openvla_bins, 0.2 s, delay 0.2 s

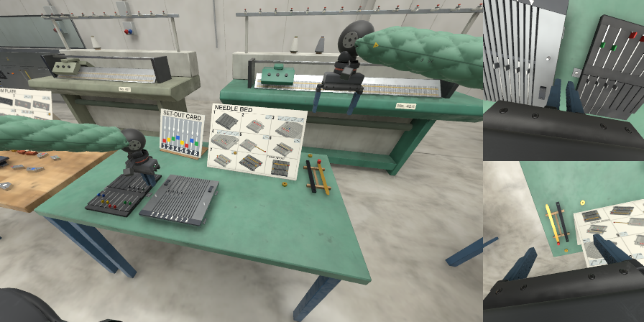R 331 -187 613, 0 80 60, -98 -12 16, 110. L -390 94 723, 1 80 60, -98 -12 17, 12. Base. Head 12 37. Camera 590, 0 -80 -60

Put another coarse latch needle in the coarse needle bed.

128 128 128 128 128 128 255 94 126 136 128 128 128 27 128 128 128 128 128
